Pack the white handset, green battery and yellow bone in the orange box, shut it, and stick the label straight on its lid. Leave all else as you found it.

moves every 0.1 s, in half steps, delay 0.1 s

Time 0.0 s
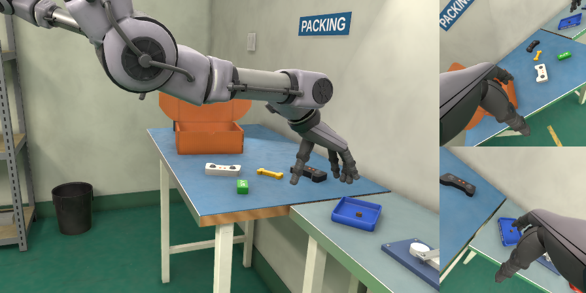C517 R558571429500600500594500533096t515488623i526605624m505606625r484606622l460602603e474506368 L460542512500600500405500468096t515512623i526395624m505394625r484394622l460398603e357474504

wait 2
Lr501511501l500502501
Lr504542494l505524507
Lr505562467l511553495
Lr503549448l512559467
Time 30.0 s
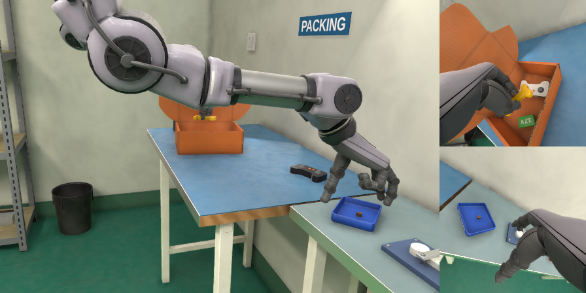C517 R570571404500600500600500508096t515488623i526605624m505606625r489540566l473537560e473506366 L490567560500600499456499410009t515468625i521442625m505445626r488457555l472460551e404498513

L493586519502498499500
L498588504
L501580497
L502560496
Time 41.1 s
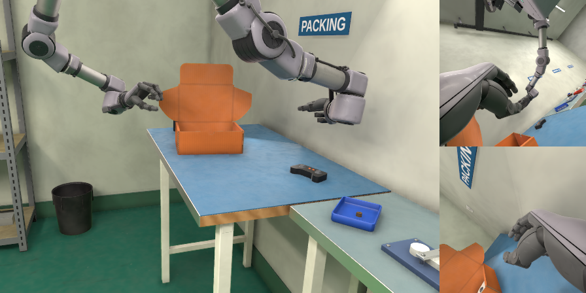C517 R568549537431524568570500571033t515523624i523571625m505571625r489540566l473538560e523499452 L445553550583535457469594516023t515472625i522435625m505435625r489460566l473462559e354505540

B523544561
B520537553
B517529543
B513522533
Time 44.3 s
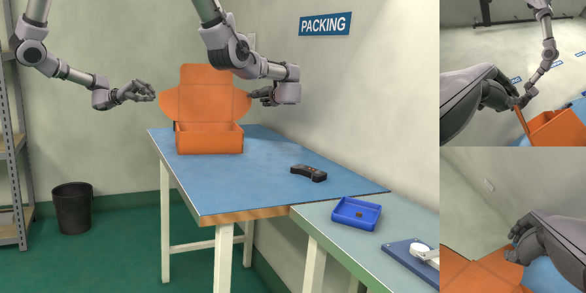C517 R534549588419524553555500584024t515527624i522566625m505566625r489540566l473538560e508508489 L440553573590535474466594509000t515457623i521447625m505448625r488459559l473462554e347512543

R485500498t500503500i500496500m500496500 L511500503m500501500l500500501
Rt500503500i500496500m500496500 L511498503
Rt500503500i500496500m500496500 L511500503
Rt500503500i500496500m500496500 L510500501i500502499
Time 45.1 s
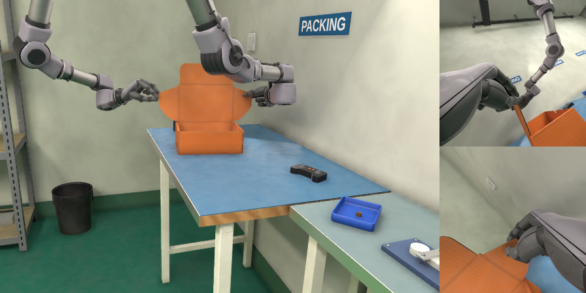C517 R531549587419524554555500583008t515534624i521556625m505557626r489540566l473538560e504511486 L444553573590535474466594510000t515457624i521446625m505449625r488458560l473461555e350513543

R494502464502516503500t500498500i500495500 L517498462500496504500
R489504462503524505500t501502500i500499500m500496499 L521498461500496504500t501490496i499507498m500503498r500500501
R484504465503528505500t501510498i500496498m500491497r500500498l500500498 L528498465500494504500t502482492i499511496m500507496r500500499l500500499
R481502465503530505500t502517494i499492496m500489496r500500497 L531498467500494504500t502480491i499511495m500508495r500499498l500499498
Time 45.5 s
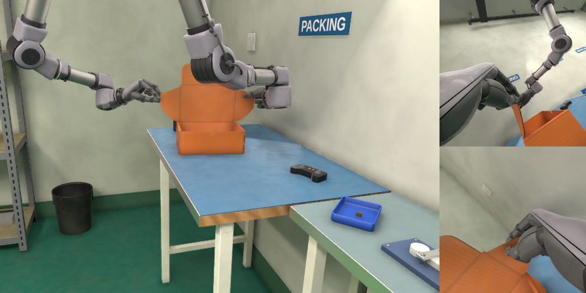C517 R531549580426521564565500576005t515536624i521555626m505557626r489540566l473538560e498515476 L447553566589539477462592509000t515456624i521447626m505449624r488458560l473461555e349514536

R472502466506530506500t502516493i499489495m500488494r500500497l500500497 L535498469502494503500t502482491m500507496r500499497
R468502470506532506500t502514495i499490496m500488494r500500497 L538498474502494503500t501486494i499508497m500505498l500499498
R466502474505532504500t502513495i499490496r500500497l500500498 L541498480501494506500t500495498i500504499m500500501r500499498l500499498
R462502476505532504500m500491497r500500497l500500498 L544498485501494506500t501489496i499507498m500503499r500499498
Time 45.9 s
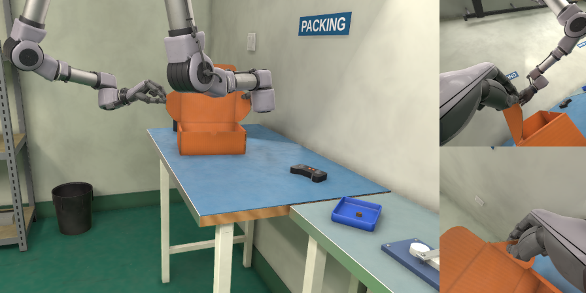C517 R527549574441517579580500560000t515540623i521553624m505553624r489540562l473538556e485520464 L454553560589542481459591508000t515455623i521447626m505451624r488457557l472460552e352515528

R462502481505530504500t502515494m500493497r500500497l500500498 L543498490500496504500t502482492i499510495m500506496r500500499
R460504484505528504500r500501497l500500498 L544498495500496504500i499511495
R466506486504524502500 L537502496500496504500m500505497
R476510480500516500500t501516494r500501498l500501498 L527508491500496504500t502482493
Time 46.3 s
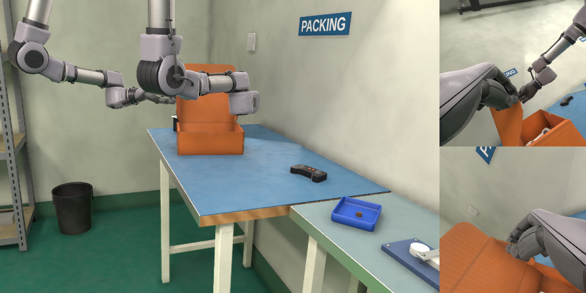C517 R521549571458513590591500543000t515539623i521553624m505552624r488541558l473538554e468521459 L463553558588545484455589507000t515455623i521447625m505452623r488457556l472460551e358516521

R488516472495508499500 L516516483
R496522467491502496500 L510522475
R501528467488500496500r500502499l500501499 L505526474
R501532467488500496500 L504530472
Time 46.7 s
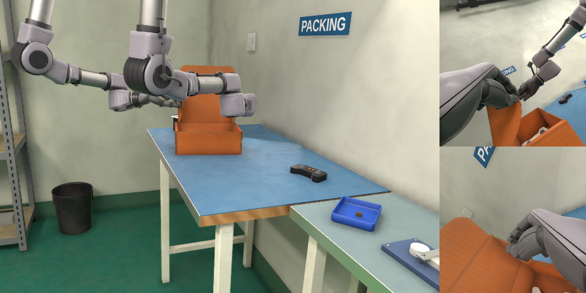C517 R519552566464517592593500537000t515539623i521552624m505552624r488541556l473539552e461521456 L466556555587546485454589506000t515454624i521447626m505451623r488457556l472460551e363517517

R499536468488500496500 L502534473
R498540471486498497500 L503536477501500502500t502486494i499509497m500504498r500499499l500499499
R499542475486498497500 L502536480t501495497i500504498m500500501r500499498l500499498
R498544478485498495500 L500536484t500500499i500503499m500498501r500500499l500500499
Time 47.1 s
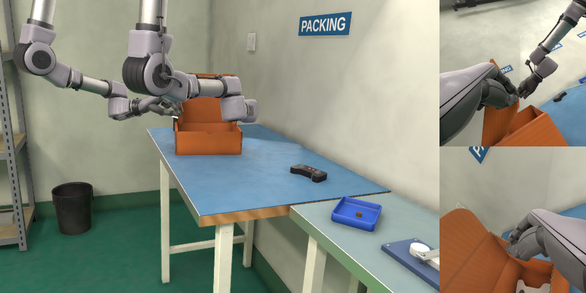C517 R521558560464525590593500537000t515539624i521552624m505552624r488543556l472539551e462521451 L467563549587547485454589507000t515454624i521446626m505451624r488457555l472459550e366518515

R499546482487500494500 L492530486r500501502l500501502
R501548486488500496500 L479522489i500502499r500502504l500502504
R500546488488498496500 L469508500499502503500m500498501r500502504
R499540494489498497500 L464494515500504504500r500501503l500501502
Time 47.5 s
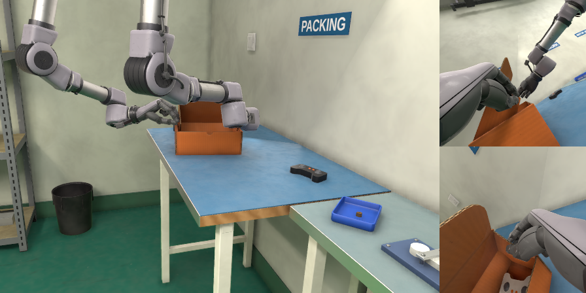C517 R521566556465533588593500537000t515538624i521552624m505552624r488543556l472539551e463520449 L465569546587547485454588507000t515457623i521446625m505450624r488458558l472461552e367518515

R498530497492498498500t501517493i499493498m500495498l500501499 L470480539501506506500l500501502
R498518501 L478468565502510508500r500500501
L491462578503512510500
R498506504 L504466580505514511500
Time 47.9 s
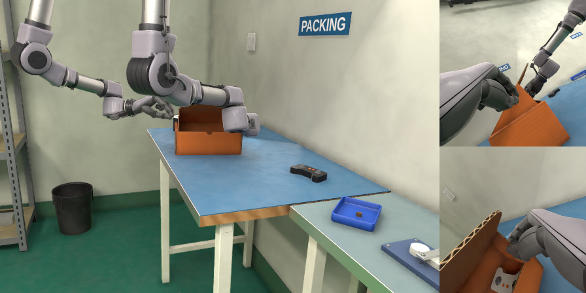C517 R522570554465536586593500538000t514538624i521551624m505552625r488543556l472540551e465521449 L459563558583552480449585511000t515456623i521446625m505449625r488459560l473462555e360517524

L526480566503512510500
L554498554504510507500
L574512541504508507500
L585516535502508508500
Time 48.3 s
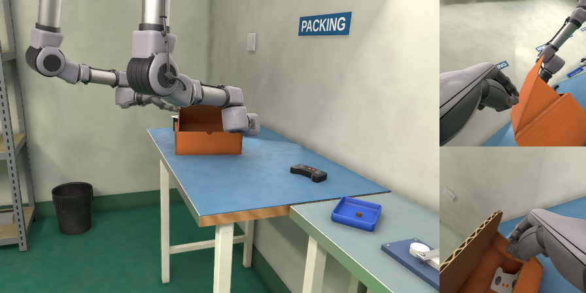C517 R522570554465536586593500538000t514538624i521551624m505552625r488543556l472540551e465521449 L466561568579556476446583517000t515456623i521446625m505449625r488459560l473462555e366519532

R497504502 L587518536502508508500
L587518536504510507500
L565514526503508505500
L534506514m500501500
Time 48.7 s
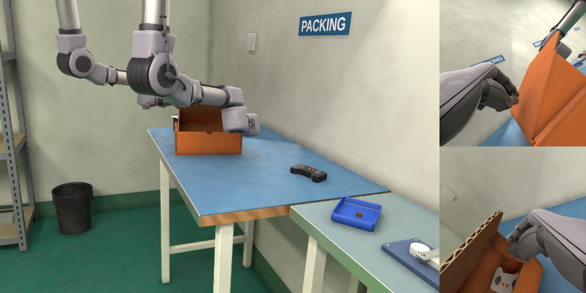C517 R522570554465536586593500538000t514538624i521552625m505552625r488543556l472540551e465521449 L484565575574561472444580522000t515456623i521446625m505449625r488459560l473462555e386521541

Lm500501500
Lm500500499
Lm500499500
hold
hold
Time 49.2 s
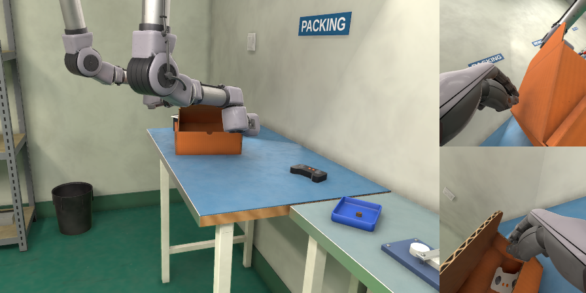C517 R522570555465536586593500538000t514538624i521551625m505552625r488543556l472540551e465521449 L486566576574561472443579523000t515456623i521446625m505449624r488459560l473462555e391521544

L497502499
Li500503500
Lm500501500
hold
hold
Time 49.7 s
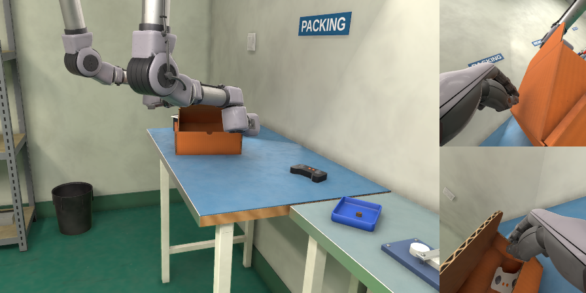C517 R522570555465536586593500538000t514538624i521551625m505552625r488543556l472540551e465521449 L486566576574561472443579523000t515456623i521446626m505449624r488459560l473462555e391521544

L513504506501500502500
L525506510501502502500
L522502510501502502500
L508500505
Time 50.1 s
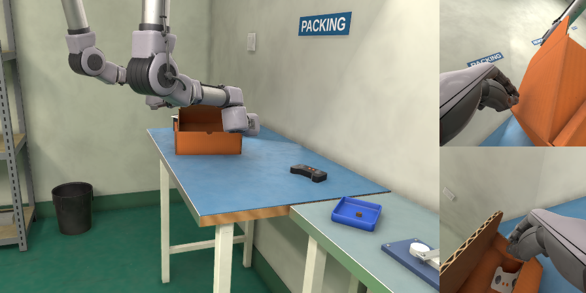C517 R522570555465536586593500538000t514538624i521551624m505552625r488543556l472540551e465521449 L490566577573562471443579524000t515457623i521446626m505450624r488459560l473462555e395520546

hold
Lt500497499
Rt501514495i500495498m500496498 L499502498
Rt500505498i500498499m500499499 L499504494500502500500
R499502498t500499500i500501500m500501500 L495508489
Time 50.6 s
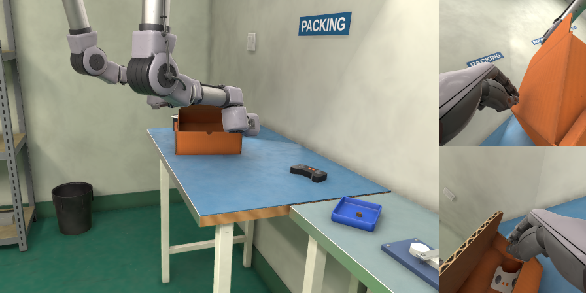C517 R522570555465536586593500538000t514538624i521551624m505552625r488543556l472540551e465521449 L490567577573562471443578524000t515457623i521446626m505450624r488459560l473462555e395520546

L496510486500504500500
R499502498i500501500m500501500 L496510486
R500500493t500499500i500501500m500501500 L498506492500502500500
R504498484t500497500i500503500m500503500
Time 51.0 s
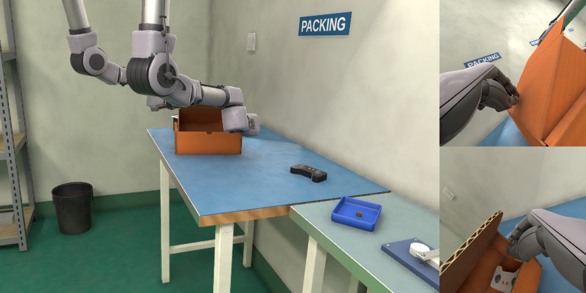C517 R522571554465537586592500538002t514536624i521553625m505553625r488543556l472540551e465521449 L489568575572562470443578525000t515456623i521446626m505450624r488459560l473462555e395520545

R510492466499500498500t500493500i501508500m500508500r500499503l500499502
R518480452501498495500t500495500i501508500m500508500r500497506l501498505 L501502497t501495498i500504498m500502499
R525462449504494484500t500498500r500497507l501498506 Li500505498r500499498l500499498
R532442452507488473500r500499506l500499505 Li500504498r500499497
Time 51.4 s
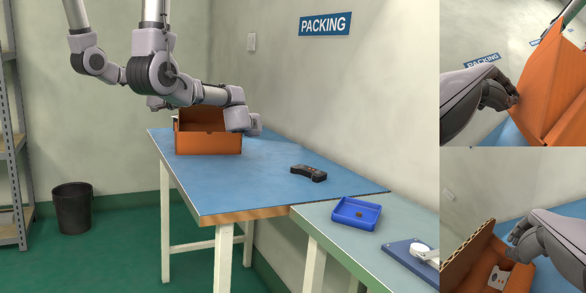C517 R523569548465537586592499538014t514531624i522560625m505560625r488542559l473539553e466520443 L489569575572562470443578525000t514456623i521446626m505449625r488459560l473462555e395520545

R534422463508484460500r500500504l500499504 Lt501499499i500502499m500500501r500500499
R530410468509480450500 Lm500499500
R515416475509478445500 Lt501496499i500504499m500501499r500501502l500501501
R499430475505478443500r500500501 Lt502489495i499508497m500505497l500500501
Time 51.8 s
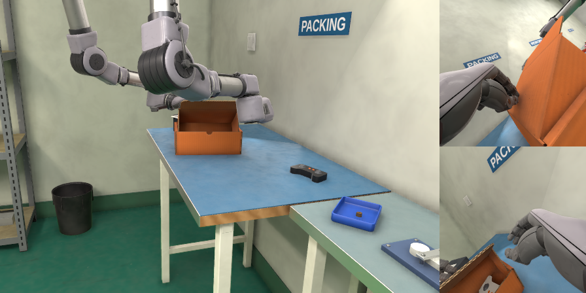C517 R530552539467544584582469548016t514531624i522563625m505562625r489540565l473537559e481513425 L489569575572562470443578525000t515456622i521446626m505449625r488458558l472461553e395520545

R477444474501478441500 Lt503483493i499510496m500508496r500499499l500499500
R461458475499478440500 Lt502487495i499508497m500506498r500499497l500499498
R449466475497478441500 Lt501497499i500503499m500501500
R443474476498478443500 Lt501501500i500501500m500499501r500499498l500499498
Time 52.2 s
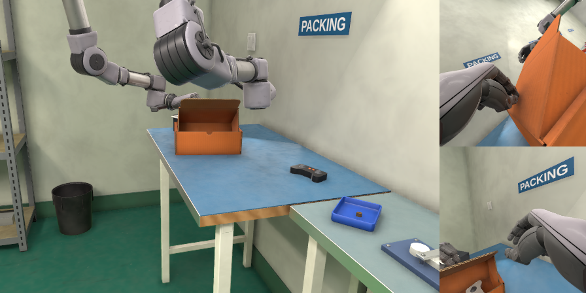C517 R527543535474554580558443558016t514531624i522563625m505562625r489540566l473537559e486507416 L489569575572562470443578525000t515454622i521447626m505450624r488458558l472460553e395520545

R429488475500474446500 Lt500501500m500499500r500500501l500500501
R415500476503470447500 Lt501498499i500503499m500501499r500501503l500501502
R407510477503470451500 Lt501491496i499507497m500505497
R408516479504472456500 Lt502486493i499510496m500507496r500499500l500500499
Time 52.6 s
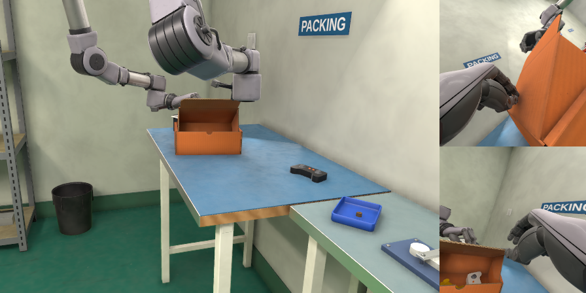C517 R511540529485564576516426566016t514531624i522563625m505562625r489540566l473537559e482502407 L489569575572562469443578525000t515455622i521446626m505449625r488458558l472461553e395520545

R429516483502478468500 Lt502489495i499508497m500505498r500499497l500499498
R456510489502484480500 Lt502492496i499507497m500504498
R481504495 Lt502486494i499510496m500507497l500499499
R495502499501496497500 Li499511496m500507496
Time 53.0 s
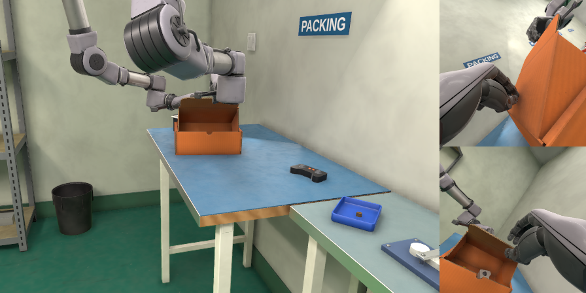C517 R498543526488565575491424565016t514531624i522563625m505562625r489540566l473537559e475502406 L489569575572562469443578525000t515454621i521446625m505450624r488457556l472460551e395520545

R500502500 Lt502488496i499509497m500505497
Lt502486495i499510496m500506497r500499500
Rm500499500 Lt502485494i499511495m500507496
R500500504t501504500i500497500m500495500
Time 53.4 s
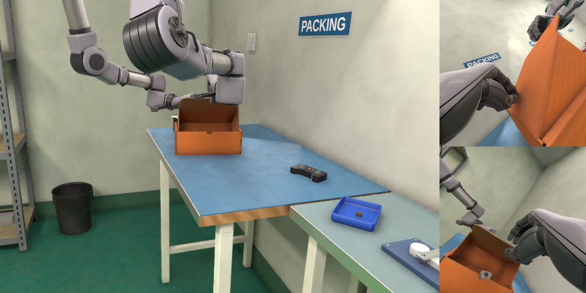C517 R498543526488565575490424564016t514531624i522563625m505562625r489540566l473537559e475503407 L489569575572562470443578525000t515452622i521446626m505450624r488457556l472459551e395520545

R501498509 Lt502488495i499510496m500506497
R498496515m500495500 Lt502489497
R498498520497500499500t500503500i500497500m500495500 L501502502t501495499i499507498m500502499r500500499
R497502523t500503500m500495500 L498506513t501494498m500503498
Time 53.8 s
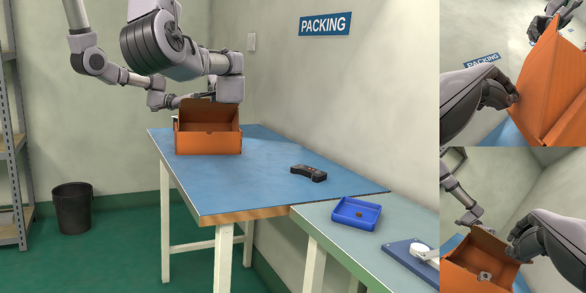C517 R497543529488566574490425565007t515535624i522559625m505556625r489540566l473537559e471505410 L489569575572562469443578525000t515452623i521445626m505449625r488457556l472459551e395520545

R498506520t500503501i500497501m500495500 L496514528t501493497i499510496m500505497
R497510514501500502500t500503500i500497500 L495522543t502491496i499511496m500506497
R498512508503500501500t500504500i500495500 L496528544t502489496i499512496m500507497r500500501
R500514500504500500500t500505500i499495500 L501528532t502490496i499510496m500506497
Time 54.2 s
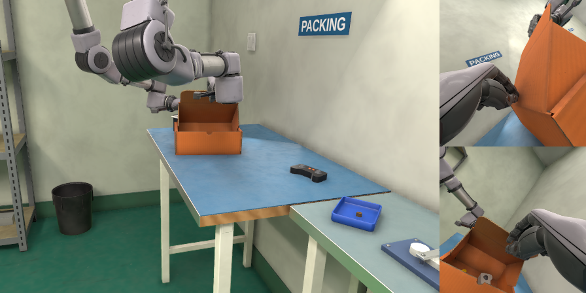C517 R497544532488566575491424565000t515538624i521556625m505551625r489540566l473537559e468508414 L488572581572562469443578525000t515452623i521445626m505449625r488457555l472459551e397518551

R500518493507500500500t500503500 L504524518t502488495i499511496m500506497
R501526490510500501500t500505498i500497499m500497499r500500499 L503514505t502486494i499512495m500507496
R501528490513500502500t501512495i500494497m500494497r500500497l500501498 L502506496t502484493i499513495m500508496
R501532495515500502500t501513495i500494497m500494497l500500497 Lt502488495i499511496m500506497
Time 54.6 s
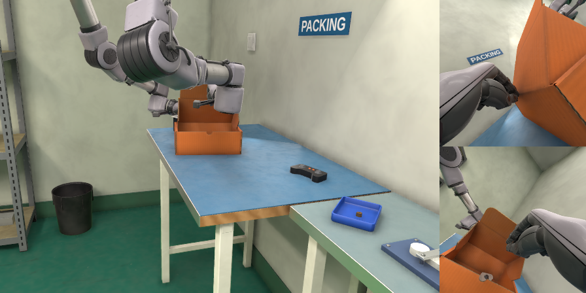C517 R497548531488561578491421560000t515542624i521552625m505550625r489540565l473537559e470508414 L488576584572562469443578525000t515452623i521445626m505450625r488457556l472459551e401515560

R502532496516500504500t500503499i500498499m500499499r500500497 Lt501494498i499509497m500503498r500501501l500501501
R502532499514500503500r500500497l500500498 Lt500501500i500505498m500500499
R501532502511500503500r500500497l500501498 Lm500500499r500501502l500501501
R500532507r500501498 Li500504499m500501500r500501502l500501502
